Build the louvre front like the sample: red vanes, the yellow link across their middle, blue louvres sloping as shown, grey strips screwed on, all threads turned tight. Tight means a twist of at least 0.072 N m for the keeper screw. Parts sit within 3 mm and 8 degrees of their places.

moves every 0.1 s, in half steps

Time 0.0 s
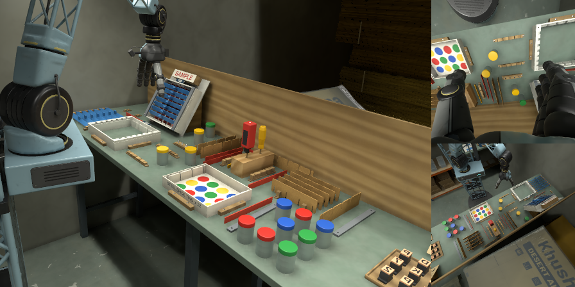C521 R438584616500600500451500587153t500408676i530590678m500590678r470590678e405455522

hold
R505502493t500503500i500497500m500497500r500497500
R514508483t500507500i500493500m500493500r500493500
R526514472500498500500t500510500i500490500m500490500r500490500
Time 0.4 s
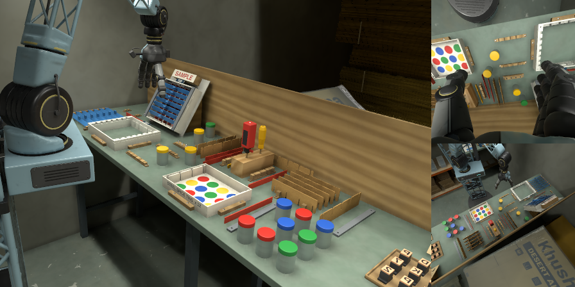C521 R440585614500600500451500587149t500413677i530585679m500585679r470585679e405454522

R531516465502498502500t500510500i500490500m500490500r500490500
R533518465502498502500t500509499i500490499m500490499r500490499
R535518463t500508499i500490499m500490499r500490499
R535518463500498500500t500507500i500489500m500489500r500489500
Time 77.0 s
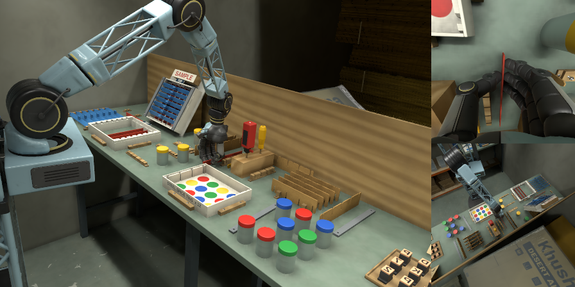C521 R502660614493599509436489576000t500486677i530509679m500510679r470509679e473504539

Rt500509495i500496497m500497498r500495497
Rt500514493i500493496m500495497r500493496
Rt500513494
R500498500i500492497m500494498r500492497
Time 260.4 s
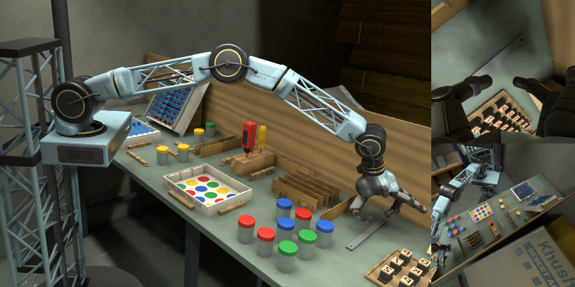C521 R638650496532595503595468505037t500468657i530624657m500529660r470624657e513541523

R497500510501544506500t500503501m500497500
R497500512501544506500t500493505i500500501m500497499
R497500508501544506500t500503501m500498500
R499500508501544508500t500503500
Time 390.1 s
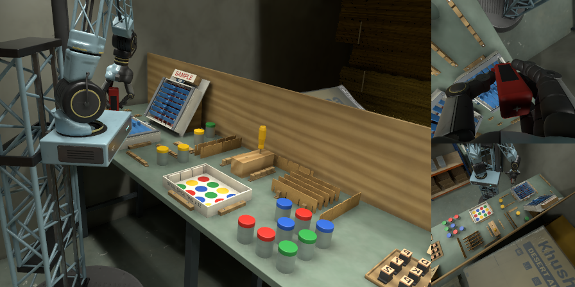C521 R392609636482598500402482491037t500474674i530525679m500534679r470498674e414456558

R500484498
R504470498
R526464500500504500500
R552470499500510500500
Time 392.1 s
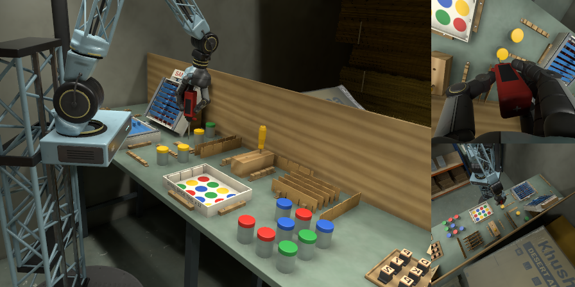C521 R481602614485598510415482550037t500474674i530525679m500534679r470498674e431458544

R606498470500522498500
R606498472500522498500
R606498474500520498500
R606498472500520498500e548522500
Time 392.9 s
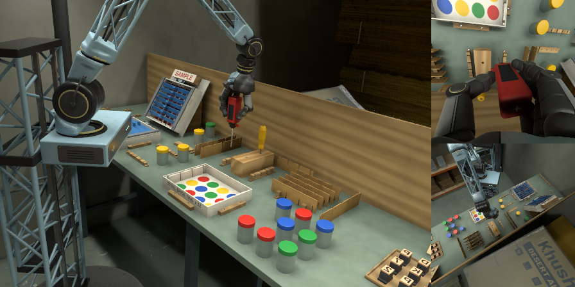C521 R527603602489598514435482574037t500474674i530525679m500534679r470498674e453468541

R588504478500518498500
R569512482500514498500
R537520491
R512524497
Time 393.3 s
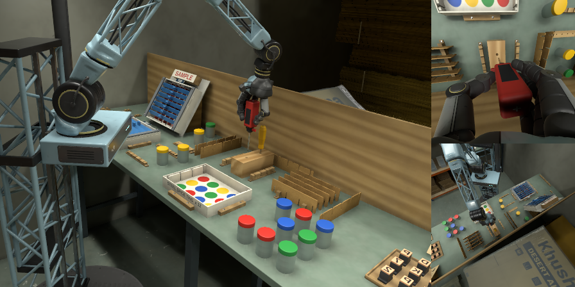C521 R542605598491598515443483580037t500474674i530525679m500534679r470498674e463474541

R500514500
R498504500500500500500
hold
hold
hold
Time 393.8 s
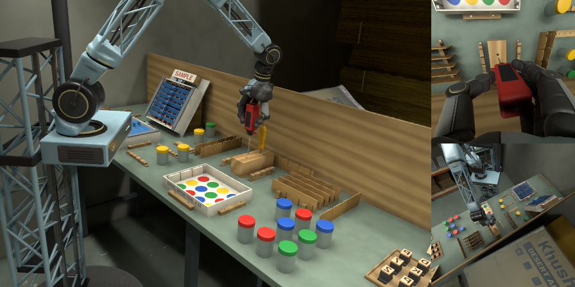C521 R542608598491598515443483580037t500474674i530525679m500534679r470498674e464474541

hold
Rt500520492m500482496r500501500
R498498498
hold
hold
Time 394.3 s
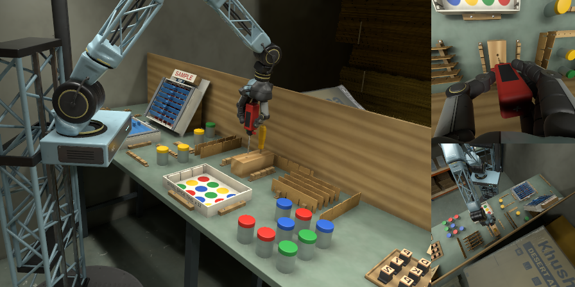C521 R541608598491598515443483580037t500474674i530525679m500534679r470498674e464474541

hold
R496500496
R489504493500500498500
R489508493
R493510495
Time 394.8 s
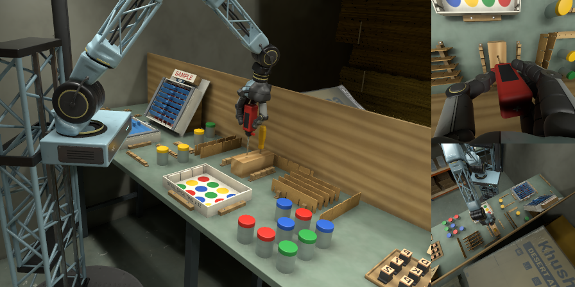C521 R540609597492599515443483580037t500474674i530525679m500534679r470498674e463474541

R498510496
R500510498
R500510500
R500510500
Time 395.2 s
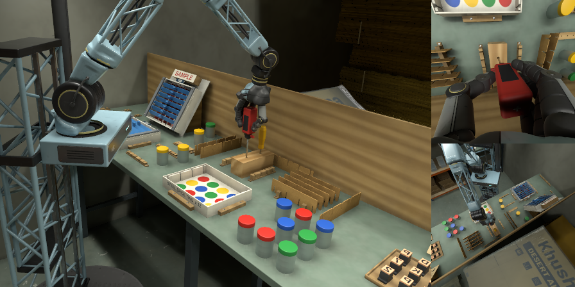C521 R540612597492599515443483580037t500474674i530525679m500534679r470498674e464474541

hold
hold
hold
R500508500
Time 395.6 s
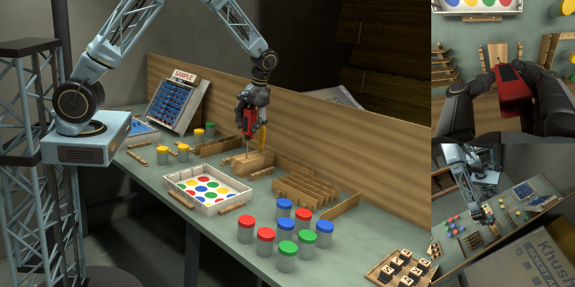C521 R540612596492599515443483580037t500474674i530525679m500534679r470498674e464475541

R500520500
R500532500
R500536500
R498540500
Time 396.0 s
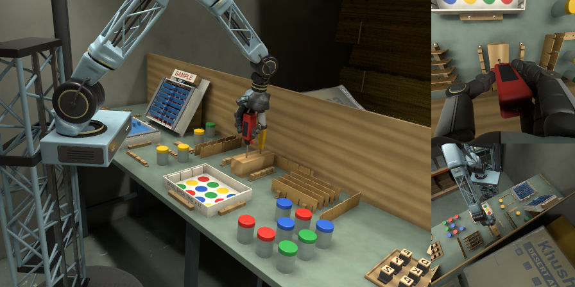C521 R540619597492599514443483580037t500474674i530525679m500534679r470498674e468477541

R498540500i500485495r500502501
R500532500
R500522498
hold
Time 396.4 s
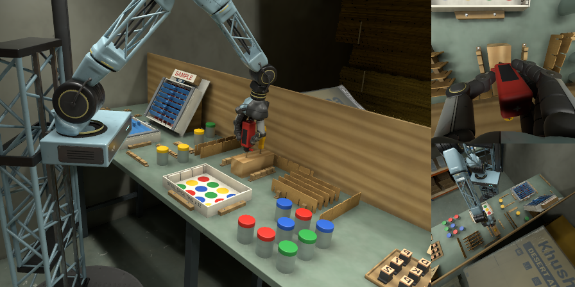C521 R540626597492599515443483580037t500475674i530525679m500534679r470498674e472480542

hold
hold
R500498500
R500500500t500515494i500489496m500486497
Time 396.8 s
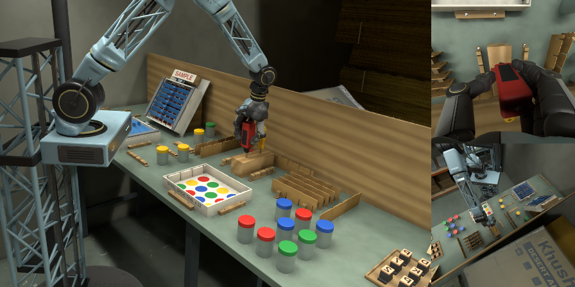C521 R540627597492599515443483580037t500475674i530525679m500534679r470498674e472480542

Rt500505498i500496499m500495499r500501500
Rt500499500i500501500m500501500
hold
Rt500499500r500502500
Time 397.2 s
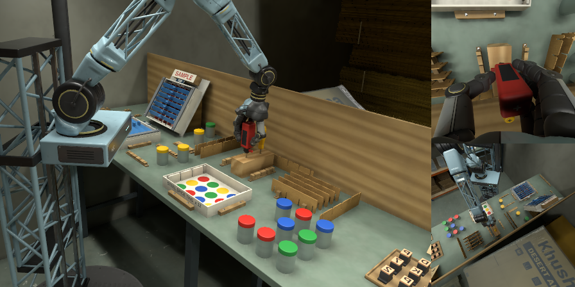C521 R540627597492599514443483580040t500473674i530527679m500536679r470498674e472480542

Ri500501500m500501500
Rt500497500i500503500m500503500r500505501
Rt500492500i500507499m500506499r500514502
Rt500488501i500510498m500508499r500524503
Rt500486501i500512498m500509499r500529503
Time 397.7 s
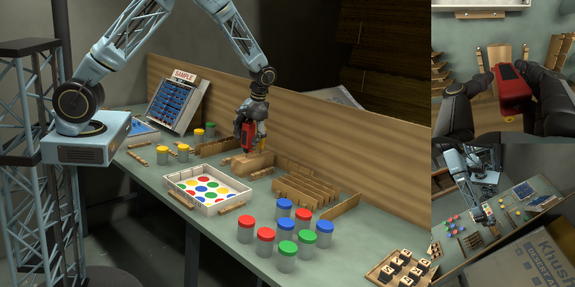C521 R540627597492599515443483580052t500466675i530533678m500541679r470510675e472480542

Rt500486501i500511499m500509499
Rt500489501i500507501r500522502
Rt500494501m500503500r500516501
Rt500498500m500500501
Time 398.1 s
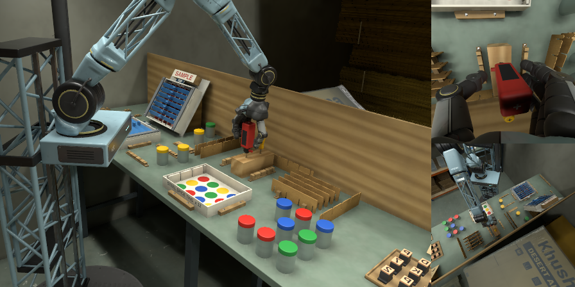C521 R540627597492599515443483580073t500453676i530543678m500550678r470538678e472480542

Rt500501500m500498500
Rm500497500
Rm500497500
Rm500497500
Rm500497500
R500498500m500497500
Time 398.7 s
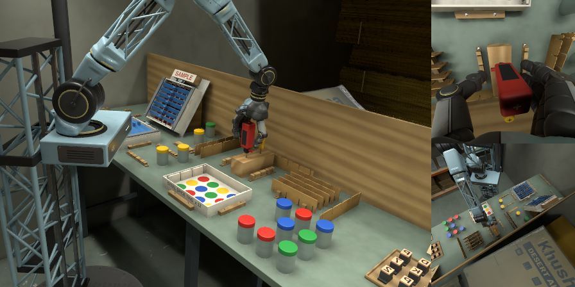C521 R540627597492599515443483580069t500454676i530544679m500546678r470543678e472480542

R500484500
R500466500e480484504
R500442498
R498426500
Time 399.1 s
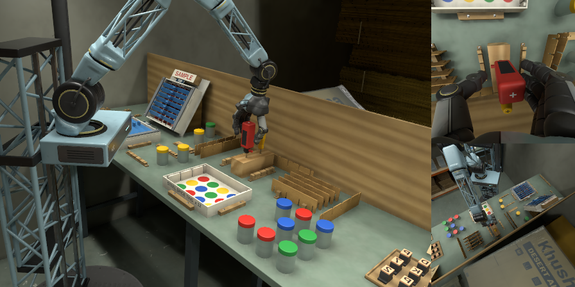C521 R540620597492599515443483580067t500454676i530544679m500544678r470543678e468477542

R500418500
R498422498
R500440500
R500460500
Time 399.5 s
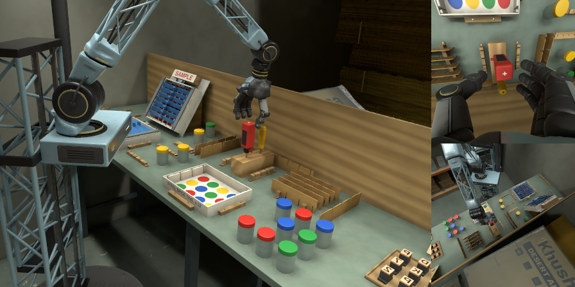C521 R540604596492599515442484580067t500454676i530544679m500544678r470543678e460472540

R500482500
hold
hold
hold
hold
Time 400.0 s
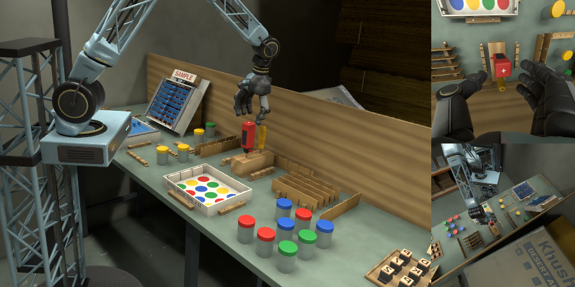C521 R540602597492599515443483580067t500454676i530544679m500544678r470543678e459471540

R500486500t500499500i500502500m500501500r500502500
R498474498t500495500i500505500m500505500r500506500
R483462493t500492500i500509500m500508500r500509500
R465460487t500489500i500510500m500510500r500511500
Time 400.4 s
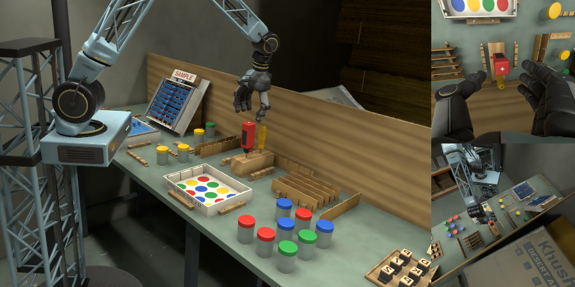C521 R538597596492599515443483580074t500450676i530548679m500548678r470548678e456469540

R440466479
R419478471
R409486466
R409486468t500499500
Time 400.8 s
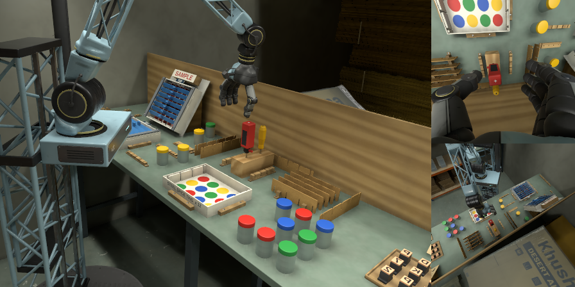C521 R523592591492599515443483580089t500443676i530555679m500555678r470555678e440461537

R421488471
R436490476m500501500
R454494484
R471496491
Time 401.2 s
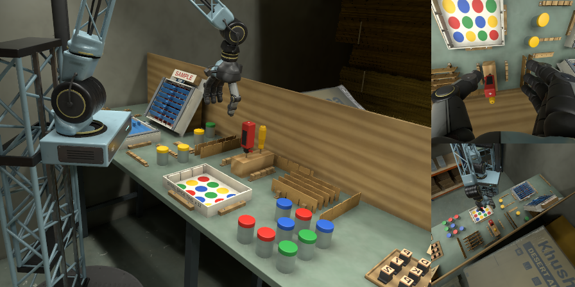C521 R509589585493599515443483580089t500443676i530555679m500555678r470555678e426457536

R486498495
hold
hold
R500500500
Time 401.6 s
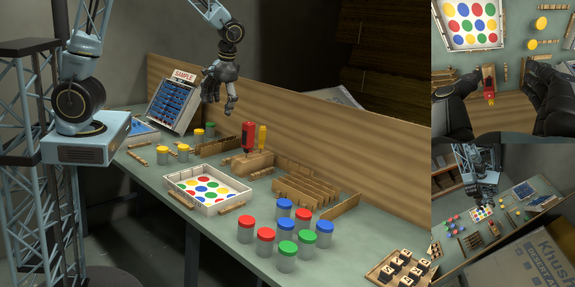C521 R507589585492599515443483580090t500443676i530555679m500555678r470555678e424456536

hold
hold
hold
hold
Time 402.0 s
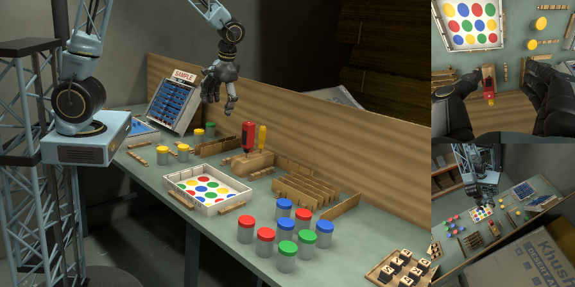C521 R507589585492599515443483580090t500443676i530555679m500555678r470555678e424456536

hold
hold
hold
hold
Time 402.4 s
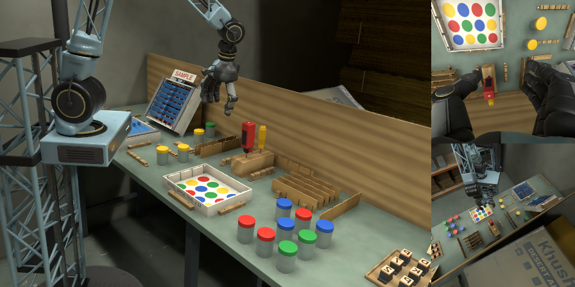C521 R507589585492599515443483580090t500443676i530555679m500555678r470555678e424456536

done
